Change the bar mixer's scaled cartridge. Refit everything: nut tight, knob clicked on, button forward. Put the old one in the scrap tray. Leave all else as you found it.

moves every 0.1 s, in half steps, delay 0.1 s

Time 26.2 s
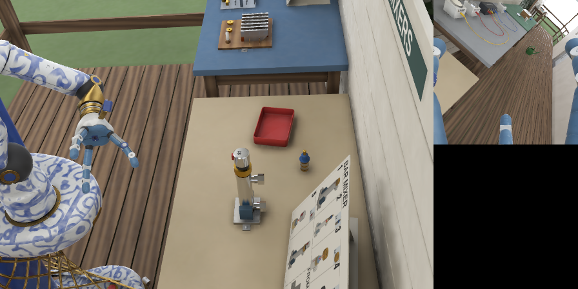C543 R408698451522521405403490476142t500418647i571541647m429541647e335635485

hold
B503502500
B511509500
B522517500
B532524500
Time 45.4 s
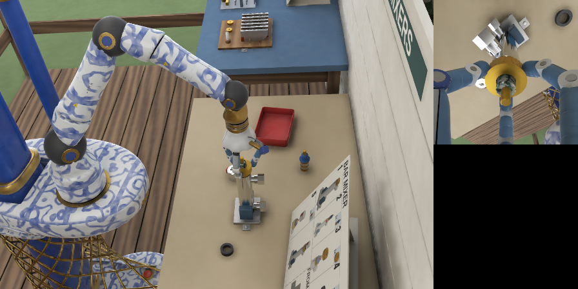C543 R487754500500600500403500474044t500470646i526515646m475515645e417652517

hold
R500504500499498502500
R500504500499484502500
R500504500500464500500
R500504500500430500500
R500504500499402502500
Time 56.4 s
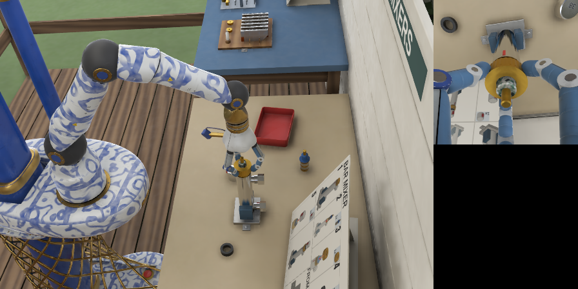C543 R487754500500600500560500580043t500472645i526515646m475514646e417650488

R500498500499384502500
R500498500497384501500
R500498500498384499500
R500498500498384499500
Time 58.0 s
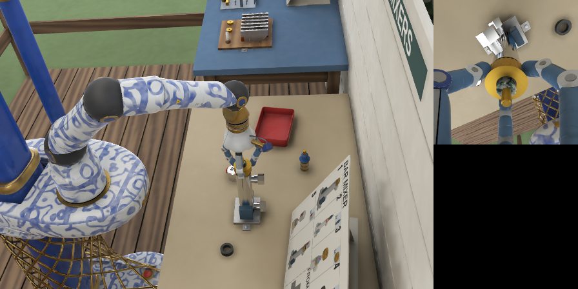C543 R487754501500600500408500460043t500472645i526515646m474514646e420659465

hold
hold
hold
R500500500500500500500
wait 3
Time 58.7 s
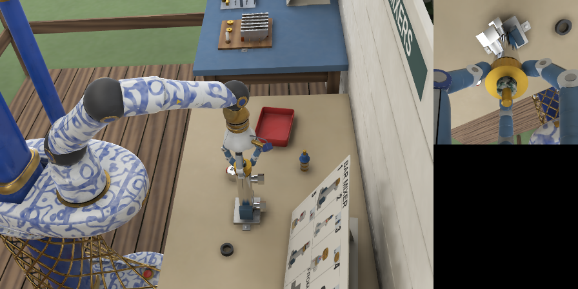C543 R487754501500600500408500460043t500472645i526515646m475515646e420660465

Rt500524489i467483481m533484480
R499500497500502500500t500512496i483491494m517492493
R500500496500504500500t500499500i500500501m500500501e500506491
Ri501500500m499500500e501508487
R499500497500510500500t500499500i501501500m499501500e501508489
R498500499500548500500t500499499i502501499m500501499e497496505
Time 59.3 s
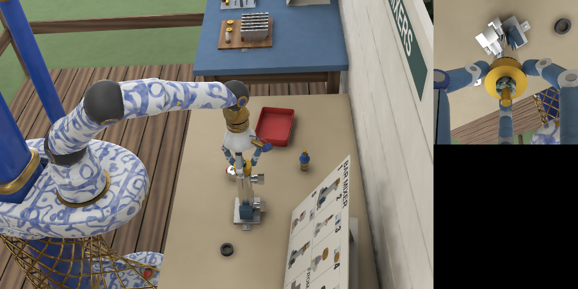C543 R487754501500600500408500461046t500470646i527515647m473516647e420660464

R500500500501590498500t500498500i503502500m499501500
R500500500501612498500t500498500m498501500
R500498500501616498500t500498500e493472544
R500498500501616498500m498501500
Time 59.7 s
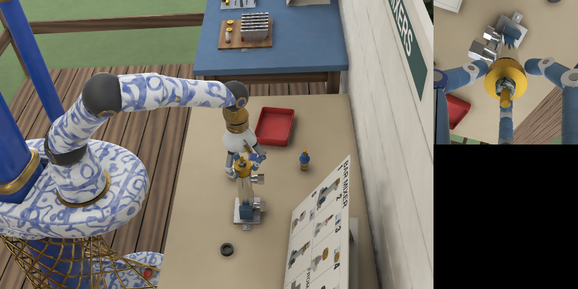C543 R487754500500600500401500514051t500467645i530517646m471517646e419658468

R500498500501614498500t500499500
R500498500503616499500t500498501i501501500
R500498500503616499500m499500500
R502498501503616499500t500498501m499500500
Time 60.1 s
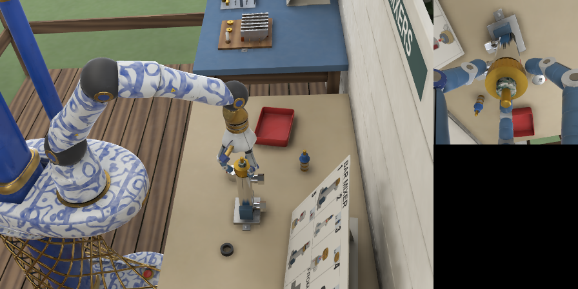C543 R487754500500600500444500583054t500466646i531517646m470518646e418653476

R500500500502614501500
R500500500502616501500
R499498502500616500500
R500498500501616498500
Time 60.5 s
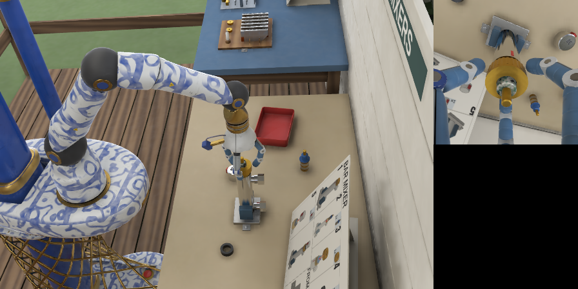C543 R487754500500600500534500594056t500464647i531518646m469518646e418651482

R500500500501616498500
R500500500503616499500
R500498500503614499500
R500498500502614501500
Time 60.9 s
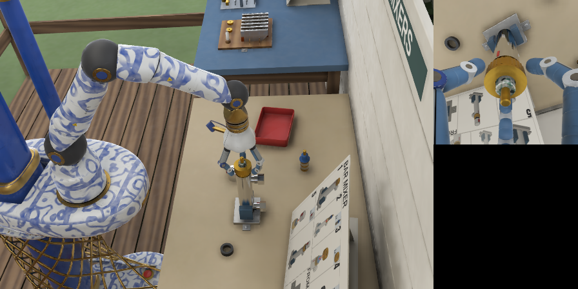C543 R487754500500600500588500547056t500464647i531518646m469518646e417650489

R500500500502616501500
R500500500500616500500
R498500499501616498500
R500500500501616498500
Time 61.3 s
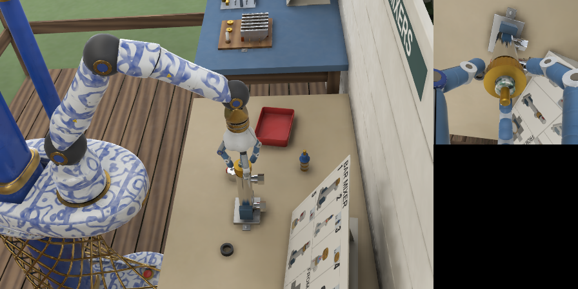C543 R487754500500600500590500456056t500464647i531518646m469518646e417649494

R500500500503616499500
R500498500503616499500
R500498500501616498500
R499500502500616500500
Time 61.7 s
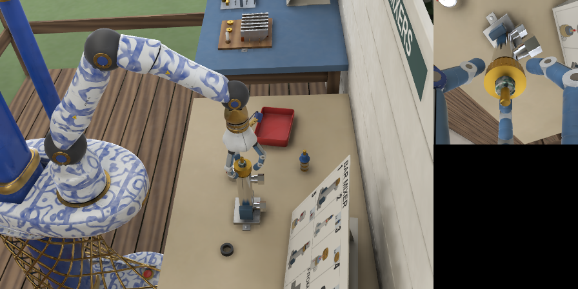C543 R487754500500600500528500404056t500464647i531518646m469518646e417649499

R499500502500616500500
R500500500503616499500
R498500499503616499500
R498500499500616500500
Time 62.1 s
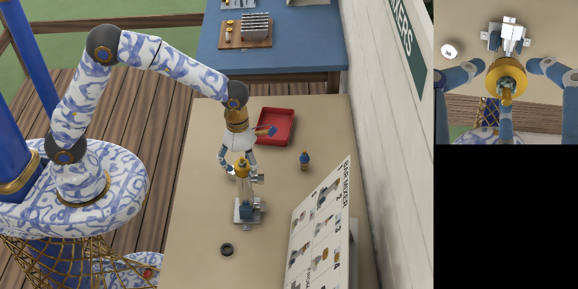C543 R487754500500600500456500410056t500464647i531518646m469518646e417649504

R500500500500610500500t500503500i498499500m502499500
R500500500500584500500t500505500i496498500m504498500
R500500500500554500500t500505500
R500498500500526500500t500505500i496498500m504498500
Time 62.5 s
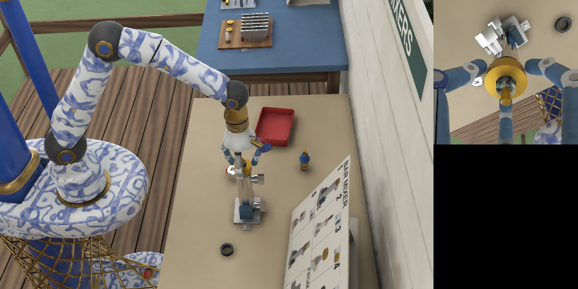C543 R487754500500600500405500468051t500467647i529517646m471517646e417650508

Rt500505500i497498500m504498500
Rt500501500i501500500m504498500
R500500500500494500500t500510496i487493495m512493495
R500500500500482500500t500521491i475486488m524485488
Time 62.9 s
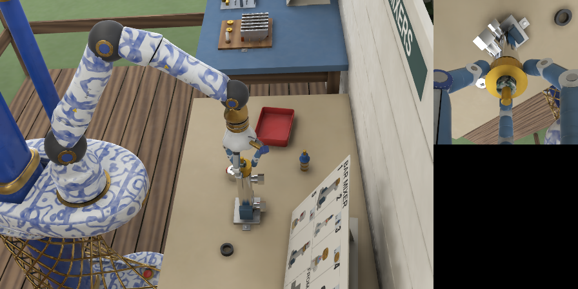C543 R487754500500600500403500475047t500469647i528516647m473516647e417650509

R500500500500464500500t500527488i468481482m531482482
R500498500500432500500t500525489m530483483
R498498499498402499500t500524489i471481483
R498498499498386499500t500523489i472482484m529484484
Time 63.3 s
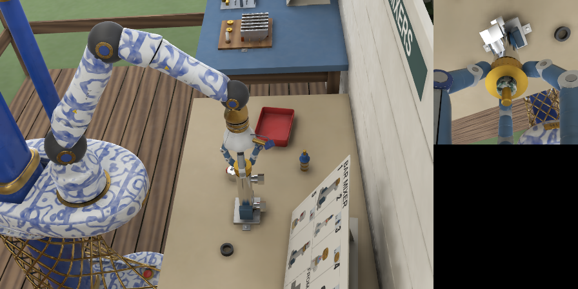C543 R487754500500600500418500442043t500472646i526516646m474514646e417650507

R500498500497384501500t500523490i473482485m528485485
R501498498499384502500e502498469
R501498498499384502500t500522490
R501498498498384499500m528485485
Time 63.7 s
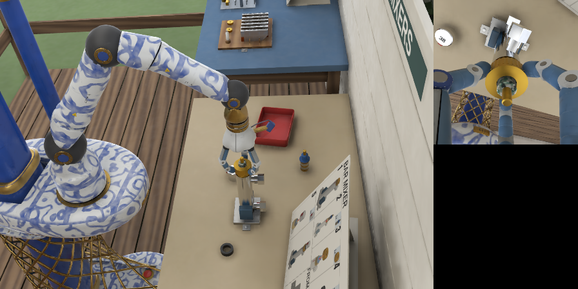C543 R487754501499600500488500401043t500471646i526516646m474514646e417649502

R501498498498384499500i474482485m528486485
R501498498498384499500
R503498499499384502500
R503498499497384501500t500523489i472482484m529485484
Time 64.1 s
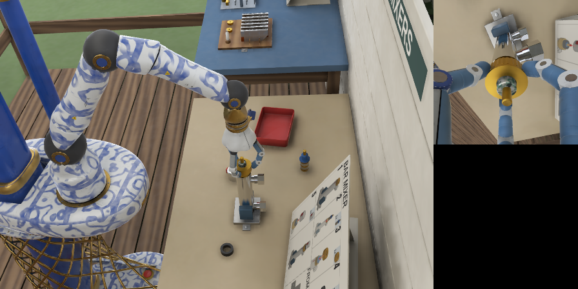C543 R487754500500600500566500425043t500471646i526516646m475515646e417649497

R503498499498384499500
R502498501498384499500
R503498499499384502500t500525489i471481483m530484483
R503498499497384501500i470480482m531484482
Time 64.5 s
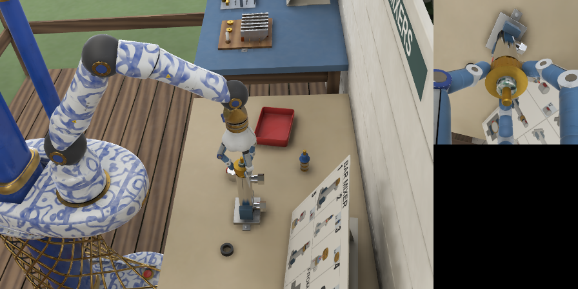C543 R487754500500600500600500499043t500471646i526515646m475514646e417649493

R502498501498384499500
R502498501500384500500t500526488
R502498501499384502500
R500498500497384501500e503508467
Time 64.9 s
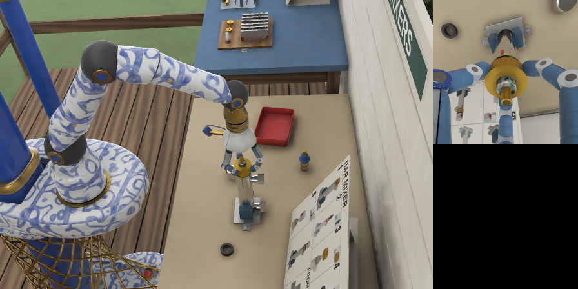C543 R487754500500600500568500573043t500471646i527515646m475515646e417650487

R500498500498384499500
R500500500498384499500
R500500500498384499500
R500500500497384501500t500525489i470481483
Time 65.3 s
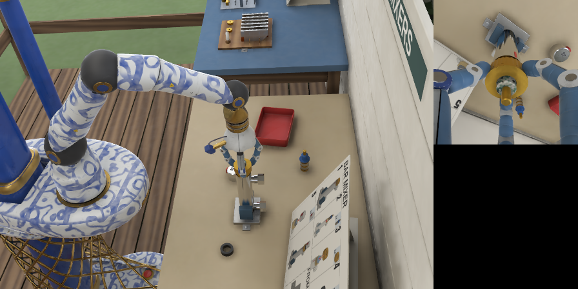C543 R487754500500600500491500600043t500471646i527515646m475515646e418652481

R500500500499384502500
R498500499499384502500
R498500499498384499500
R499500497498384499500
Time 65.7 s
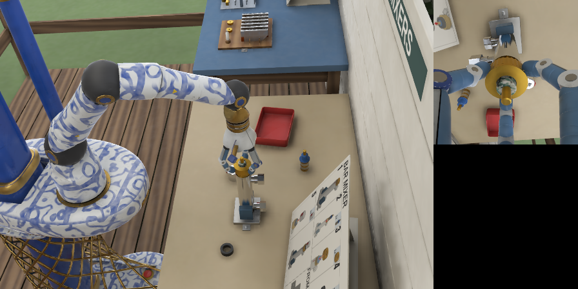C543 R487753501500600500420500560043t500471646i526515646m475515646e419654475

R499500497499384502500
R499500497499384502500
R499500497498392499500e505528455
R499494497498430499500
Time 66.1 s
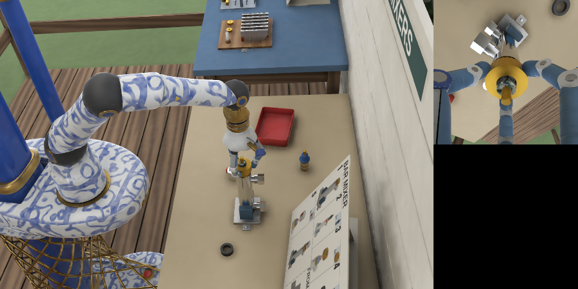C543 R487753501499600500400499491043t500471646i526515646m475515646e420658468

R499490497t500524489i471480483m529484483e501516475
R499492497500496500500e501508487
hold
R501498498
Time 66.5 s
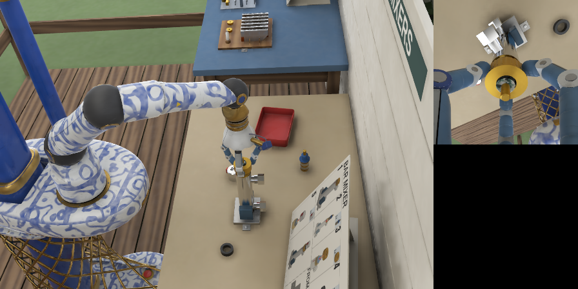C543 R487752501500600500408500460043t500471646i527515646m475515646e420661462

hold
Rt500525489i470480482m530484482
R501490498
R499476497
R498458499
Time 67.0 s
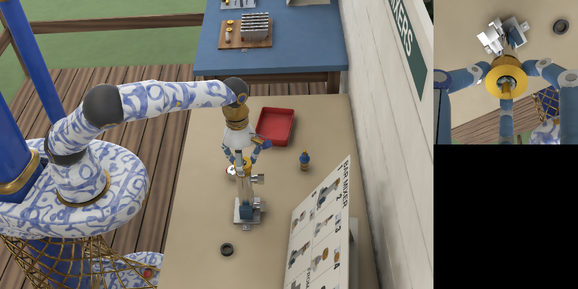C543 R487751500500600500408500460043t500471646i527515646m476515646e420661462

R494446503500504500500e486494492
R470440513500506500500e470484492
R439444523502510501500i469482482m528483483
R408464535500514500500
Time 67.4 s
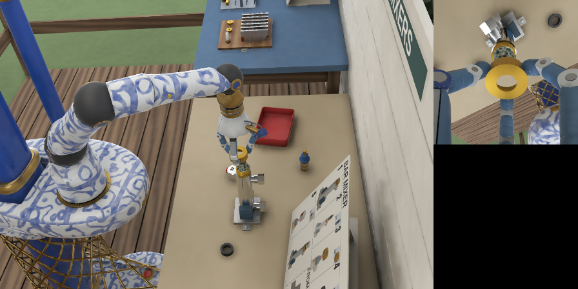C543 R483739502501600500407501463043t500471646i527514646m476515645e415658461

R391490541499516502500
R387520541501516503500
R395544539502516504500
R419576529501518503500
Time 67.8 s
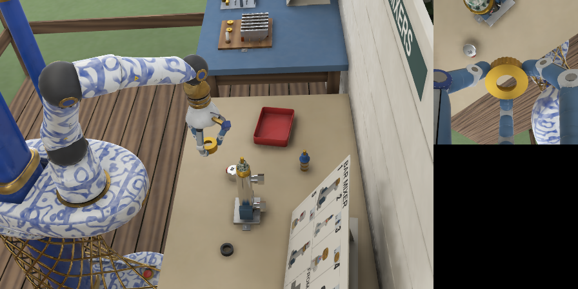C543 R464738509501600500404501472043t500471646i527515646m476515645e400647466

R447602520501520503500
R475616511502518501500
R491620504503516499500
R500622500503516499500e582536517
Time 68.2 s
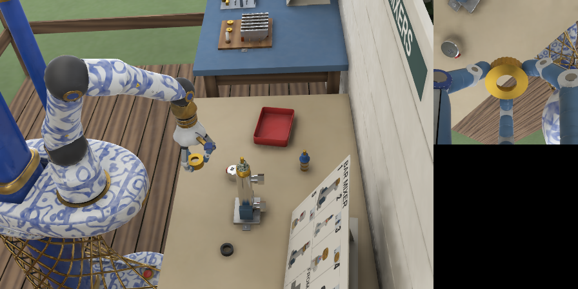C543 R452760513500600500401500486043t500471646i527515646m476515645e402647470

R500622500501516498500
R500610500501512498500
R500594500501510498500
R500570500501508498500i468481482m528482483
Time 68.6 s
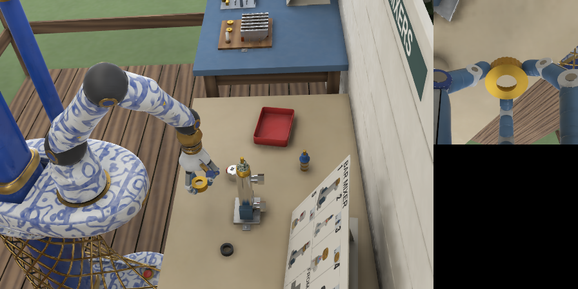C543 R451785513499600501400499496043t500471646i527515646m476515645e419655474

R500552500
R500542500498502499500
R501540498
R502536501
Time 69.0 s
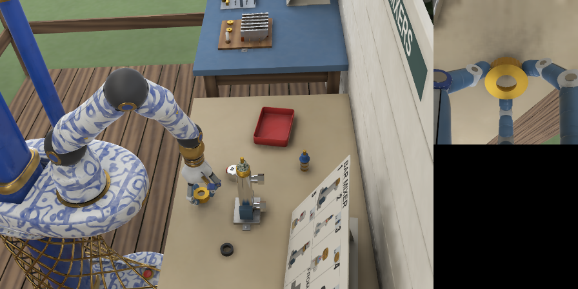C543 R451796513499600500400499499043t500471646i527515646m476514645e429662477

R500530500t500519493i476485488m522487489
R500518500t500507498i491495497m508495497
R500506500501502498500t500499500i500500501m499500500
Rt500499500i501500500m499500500
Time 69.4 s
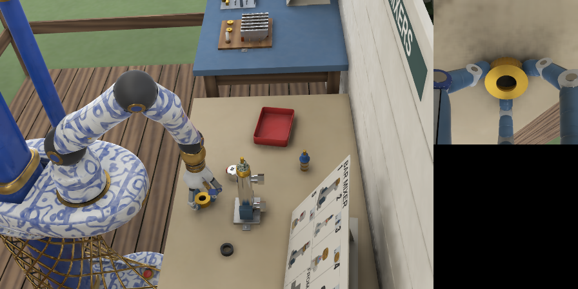C543 R451801513500600500400500500044t500470646i527515646m475515646e433666480

Rt500498500i501501500m499501500
Rt500498500i502501500m499501500
Rt500497499i503502500m498502500
Rm497502500
Rt500499500i504503501
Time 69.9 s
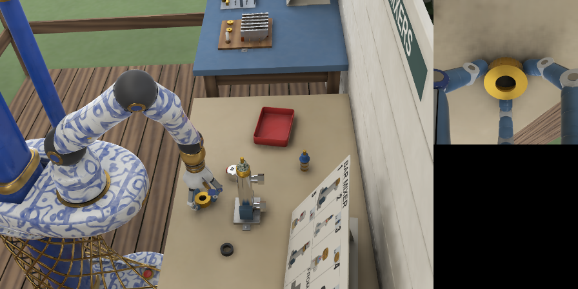C543 R451801513500600500400500500048t500467646i528515645m473516646e433666480

R501498498
R501484498i504503501m497501500
R501464498500502500500t500501501i500501502m499500502
R498432499t500504500i497499500m502498501
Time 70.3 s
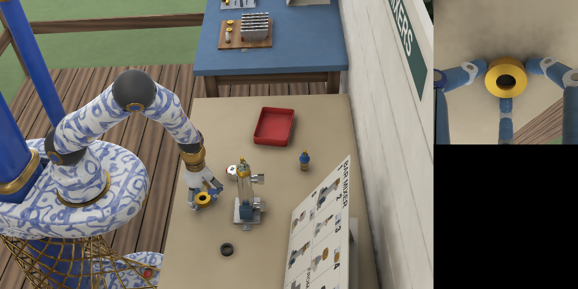C543 R452799513500600500400500501054t500466646i532518646m471517645e432665480

R498408499500504500500t500504500i496498500
R498388499500508500500t500505500i495497500m504498500
R500378500499510502500t500504500m504498500
R497372501499512502500i496497500
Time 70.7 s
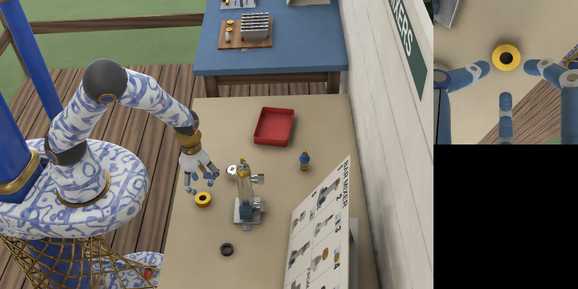C543 R452779513501600500400501505046t500471646i528516647m473515647e419654476

R499372502501512503500t500502500i496498499m504498499e404450498
R500372500501512503500t500508497i490494496m510494496
R507376495501512503500t500501499i497499499m502499499
R529386489501514503500t500498501i501501501m498501501
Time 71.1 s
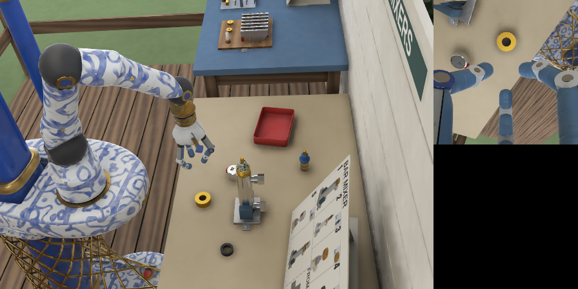C543 R452753513501600500401501513031t500476645i521512645m480512645e398643477

R558398480501516503500i504502502
R588428467502516501500
R606460459502514501500
R615486455500514500500
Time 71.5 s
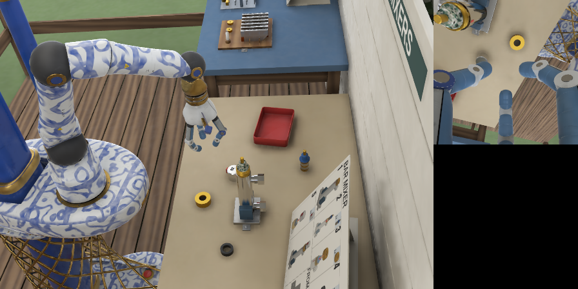C543 R465735508501600500403500524039t500472647i523513646m476514646e394641477

R614502457500512500500
R585528468498510499500
R553554480498508499500t500503500i498499500m502499500
R524558491t500509500i493496500m507496500
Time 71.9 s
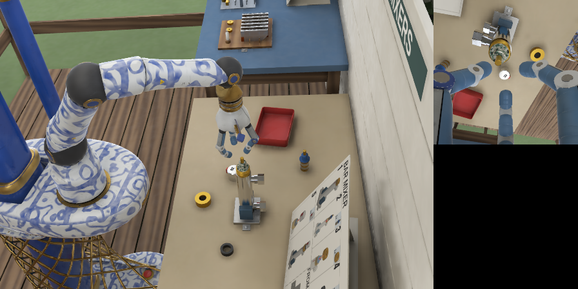C543 R485738501499600500405499531039t500472647i524513646m476514646e412652470

R509552496t500512500i490494500m510494500
R503542499t500506500i495497500m505497500
R500534500t500506498i493496497m507496497
R500520500t500502500i498499500m502499500
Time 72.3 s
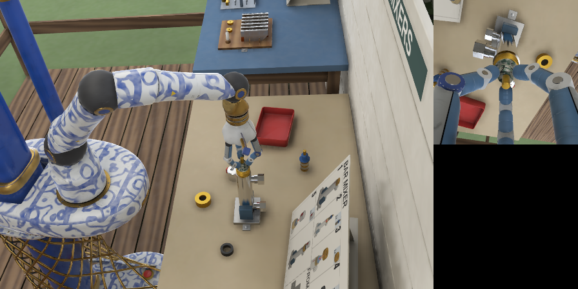C543 R487748500500600500405500532021t500482647i516509646m484509647e418656468

Rt500504498i496498498m504498498
R500502500t500511495i487493494m513493494
Rt500517491i479488487m521488487
Rt500518490i477487485m523487485
hold
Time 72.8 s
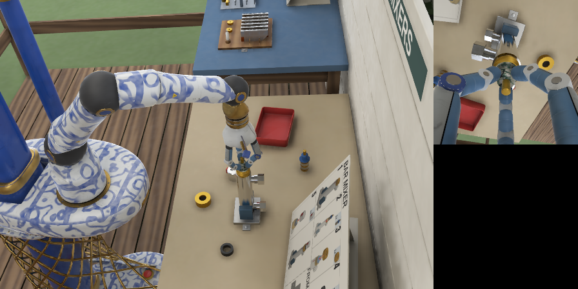C543 R487750500500600500405500532016t500485646i514508645m486508646e418657468

R500498500i478488486
R500484500t500517491
R500466500
R500450500
R497438501
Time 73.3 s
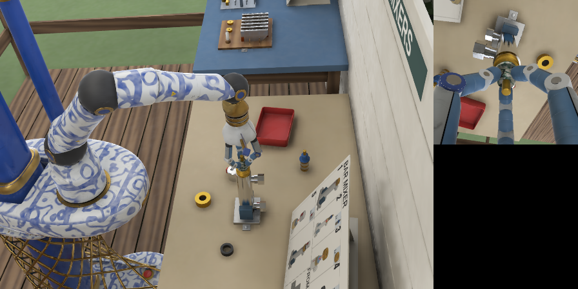C543 R487747500500600500405500533016t500485646i514508645m486508645e417656468

R499428502
R502424513501500498500
R512446551503492490500
R522472591504484481500
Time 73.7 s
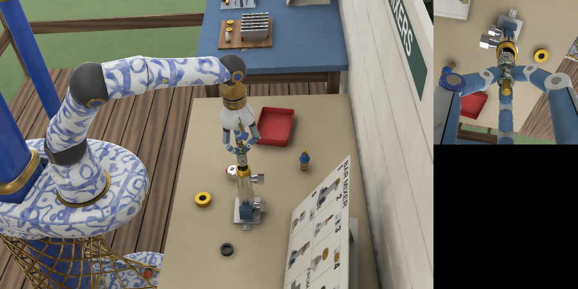C543 R487734501500600500405500532016t500485645i514508645m486508645e413652471

R528496613506482478500
R528510615507482476500e522506526
R528528615508480474500
R528540613507478472500
